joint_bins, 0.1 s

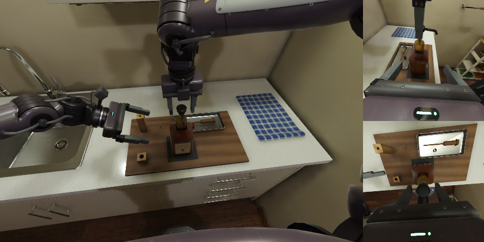R joints 130 16 -116 96 -72 36 166, 479 -52 256, 0 0 -100, 0 -100 0, 60. L joints 105 65 -118 114 -19 37 67, 459 73 214, 0 -89 -45, -100 0 0, 110. Torso joints 813. Base. Camera 133 -8 610, 64 -8 -76, -12 -99 0

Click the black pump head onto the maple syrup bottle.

132 128 129 126 124 132 125 139 128 128 128 128 128 128 128 255 128 128 128 128
